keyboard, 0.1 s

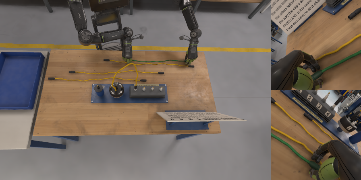R 14 1095 698, 1 100 1, 2 1 -100, 21, tips 15 29 124, 23 65 126, 6 64 125, -10 40 66, -21 39 60. L 482 1096 708, 1 100 -1, -1 1 100, 24, tips 15 -27 124, 23 -66 125, 6 -67 126, -10 -40 67, -21 -39 60. Base. Camera 1111, 5 93 37, 100 -6 0

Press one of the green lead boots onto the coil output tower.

-
